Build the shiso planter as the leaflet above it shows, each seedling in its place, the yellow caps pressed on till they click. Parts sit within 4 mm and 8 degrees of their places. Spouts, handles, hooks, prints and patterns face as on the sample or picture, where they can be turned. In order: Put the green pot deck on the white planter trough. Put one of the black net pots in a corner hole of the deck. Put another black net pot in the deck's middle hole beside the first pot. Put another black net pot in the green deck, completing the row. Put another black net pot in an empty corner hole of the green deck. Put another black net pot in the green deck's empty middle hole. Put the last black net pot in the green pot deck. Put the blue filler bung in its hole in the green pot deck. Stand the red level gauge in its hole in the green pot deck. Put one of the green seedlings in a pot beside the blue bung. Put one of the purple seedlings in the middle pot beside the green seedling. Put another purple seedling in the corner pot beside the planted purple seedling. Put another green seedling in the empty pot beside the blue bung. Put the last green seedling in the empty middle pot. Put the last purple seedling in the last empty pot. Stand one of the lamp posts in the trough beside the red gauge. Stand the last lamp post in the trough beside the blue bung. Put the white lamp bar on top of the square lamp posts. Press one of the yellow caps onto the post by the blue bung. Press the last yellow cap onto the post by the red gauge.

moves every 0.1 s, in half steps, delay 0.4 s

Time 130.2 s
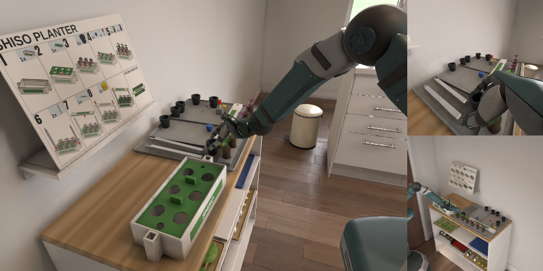C531 R501625450432572509512500599040t515509625i515585625m506543574e571524368

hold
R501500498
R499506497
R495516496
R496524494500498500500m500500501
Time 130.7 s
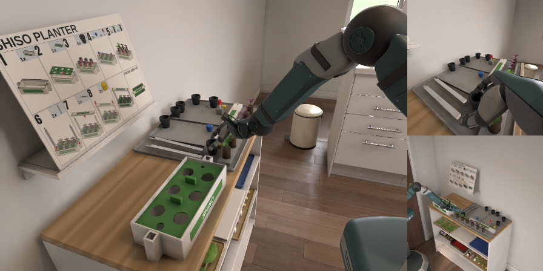C531 R501625450431572509513500599040t515509625i515585625m506543574e571524369

R496526494t500503500i500495500
R497520497
R500512500
Rt500503500
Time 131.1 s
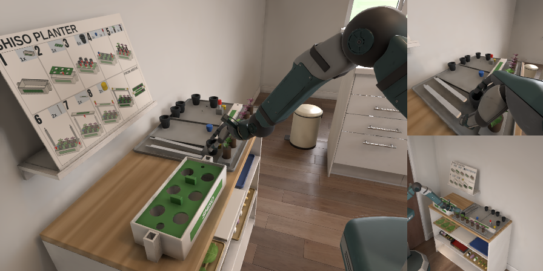C531 R501627450431572508512500599040t515509625i515585625m506543574e570525369

Rt500499500
R500500500t500503500i500495500m500500499
Rt501507499i501490499m500500497
Rt501510499i501489499
